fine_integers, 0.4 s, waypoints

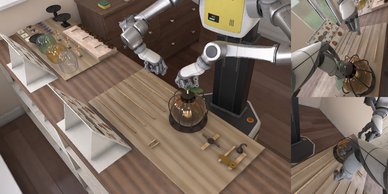R 523 -142 977, -3 -1 -100, -21 98 0, 39, tips 13 13 129, 16 89 130, 7 47 80, -11 44 71. L 559 73 1008, 0 -1 -100, -62 78 -1, 12, tips 17 -32 122, 18 -71 124, 7 -48 67, -11 -47 60. Base. Camera 1386 620 1903, -51 -51 -69, -63 77 -10
52325,-14175,97725,3289,-30890,113,3915,1286,1263,12861,1589,8867,12963,706,4728,8027,-1107,4362,7082,55882,7346,100792,10367,-29588,118,1196,1655,-3170,12242,1760,-7141,12404,715,-4830,6742,-1085,-4679,5963,0,0,0

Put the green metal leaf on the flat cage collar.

52335,-14189,97720,3290,-30891,106,3925,1245,1261,12857,1587,8872,12959,707,4729,8038,-1107,4385,7056,55754,7509,100101,10307,-30142,395,0,1657,-3877,12032,1848,-6440,12115,713,-4831,6734,-1086,-4682,5955,-23,-16,-2
